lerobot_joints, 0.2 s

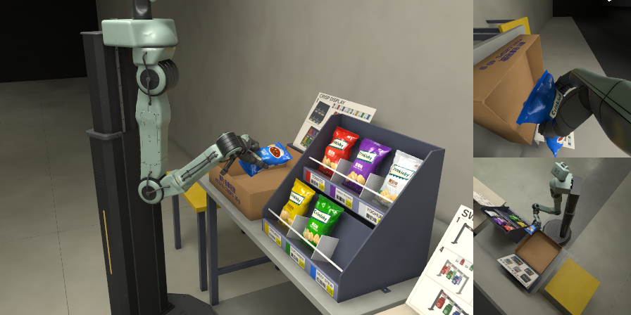R joints -21 -11 141 69 -97 -109, 283 313 992, 36 74 -57, -82 54 18, 71, tips 20 11 149, 31 101 150, 9 102 150, -13 49 78. Torso joints 620. Base. Camera 1146 -1014 1562, -56 76 -33, 81 59 -1
{"j1.pos": -20.6, "j2.pos": -11.1, "j3.pos": 140.9, "j4.pos": 69.3, "j5.pos": -97.4, "j6.pos": -108.8, "grip.pos": 62, "thumb_x.pos": 19.6, "thumb_y.pos": 11.3, "thumb_z.pos": 149.0, "index_x.pos": 30.7, "index_y.pos": 101.5, "index_z.pos": 149.9, "middle_x.pos": 8.5, "middle_y.pos": 102.0, "middle_z.pos": 149.9, "ring_x.pos": -13.1, "ring_y.pos": 48.8, "ring_z.pos": 78.2, "t1.pos": 620.3, "forward.pos": 0.0, "left.pos": 0.0, "turn_left.pos": 0.0}

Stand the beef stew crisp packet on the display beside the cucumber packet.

{"j1.pos": -10.9, "j2.pos": -11.1, "j3.pos": 142.0, "j4.pos": 74.1, "j5.pos": -95.6, "j6.pos": -101.8, "grip.pos": 60, "thumb_x.pos": 19.0, "thumb_y.pos": 13.2, "thumb_z.pos": 149.0, "index_x.pos": 30.7, "index_y.pos": 100.0, "index_z.pos": 150.0, "middle_x.pos": 8.5, "middle_y.pos": 101.5, "middle_z.pos": 149.8, "ring_x.pos": -13.1, "ring_y.pos": 48.9, "ring_z.pos": 78.5, "t1.pos": 620.3, "forward.pos": -0.1, "left.pos": 0.0, "turn_left.pos": 0.0}
